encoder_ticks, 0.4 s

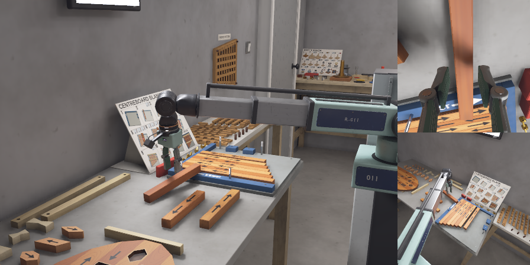R joints 66 94 154 152 -8 -97 -52, 332 -697 952, -14 0 -99, -25 -97 4, 36. Torso joints 634. Base. Camera 1554 -31 1440, -88 -41 -26, -42 91 0
2795,3118,154,152,1961,941,1460,36,634,0,0,2048

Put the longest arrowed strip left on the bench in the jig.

2799,3091,150,149,1959,979,1457,36,634,0,0,2048
